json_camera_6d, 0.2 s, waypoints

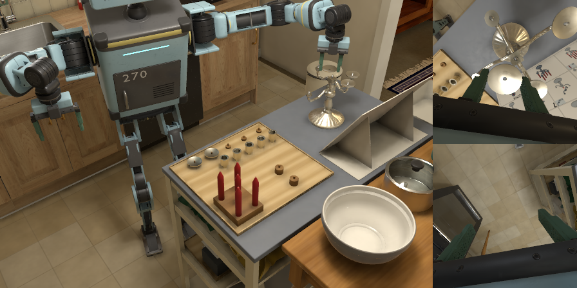R -483 -40 1329, 4 78 63, 93 -26 26, 110. L 436 -294 1637, 3 78 63, 97 12 -20, 55. Base. Camera 1077, -4 -78 -63
{"right": {"position": [-0.483, -0.040, 1.329], "rotation": [-0.369, -0.574, 0.731, 0.928, -0.263, 0.263], "gripper": 0.110}, "left": {"position": [0.436, -0.294, 1.637], "rotation": [0.229, -0.616, 0.754, 0.973, 0.121, -0.197], "gripper": 0.055}, "base": [0.000, 0.000, 0.000]}

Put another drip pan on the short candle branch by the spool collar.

{"right": {"position": [-0.483, -0.040, 1.329], "rotation": [-0.369, -0.574, 0.731, 0.928, -0.263, 0.263], "gripper": 0.110}, "left": {"position": [0.443, -0.283, 1.649], "rotation": [0.229, -0.619, 0.751, 0.973, 0.115, -0.201], "gripper": 0.045}, "base": [0.000, 0.000, 0.000]}
